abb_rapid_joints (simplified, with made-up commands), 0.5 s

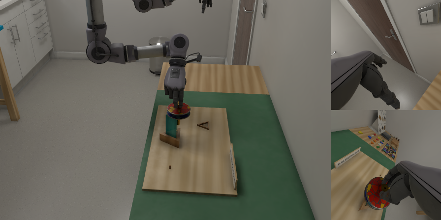R joints -7 3 101 -34 -101 99, 329 -392 202, 1 1 -100, -23 -97 -1, 18, tips 14 30 124, 22 63 125, 5 63 124, -12 43 56, -28 40 51. L joints 26 8 83 -25 -85 57, 584 422 336, 7 2 -100, -48 -87 -5, 96, tips 15 12 123, 26 -105 124, 5 -106 125, -16 -106 122, -40 -102 103. Torso joints 711. Base. Camera 177 -1472 862, 8 84 -54, 100 -9 0
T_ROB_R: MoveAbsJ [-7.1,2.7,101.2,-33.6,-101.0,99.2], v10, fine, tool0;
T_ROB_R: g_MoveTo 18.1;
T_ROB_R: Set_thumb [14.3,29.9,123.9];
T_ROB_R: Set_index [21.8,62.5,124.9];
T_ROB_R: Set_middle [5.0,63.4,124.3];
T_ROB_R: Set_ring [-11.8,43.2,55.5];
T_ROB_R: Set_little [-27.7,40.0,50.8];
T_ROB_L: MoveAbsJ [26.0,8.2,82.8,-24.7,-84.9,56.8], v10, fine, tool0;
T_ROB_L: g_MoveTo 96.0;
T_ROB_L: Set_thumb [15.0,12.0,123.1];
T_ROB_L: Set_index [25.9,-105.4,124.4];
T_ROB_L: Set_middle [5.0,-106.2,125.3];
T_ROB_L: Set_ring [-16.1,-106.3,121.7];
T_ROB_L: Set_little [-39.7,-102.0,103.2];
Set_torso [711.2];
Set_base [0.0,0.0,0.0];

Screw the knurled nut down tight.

T_ROB_R: MoveAbsJ [-1.8,3.2,96.0,-30.6,-111.3,112.6], v50, fine, tool0;
T_ROB_R: g_MoveTo 2.8;
T_ROB_R: Set_thumb [17.5,46.8,118.9];
T_ROB_R: Set_index [21.4,55.7,122.7];
T_ROB_R: Set_middle [5.0,56.4,122.2];
T_ROB_R: Set_ring [-11.6,42.6,55.6];
T_ROB_R: Set_little [-27.3,39.5,51.0];
T_ROB_L: MoveAbsJ [26.1,8.2,82.8,-24.6,-84.9,56.8], v10, fine, tool0;
Set_base [0.0,-0.1,0.0];
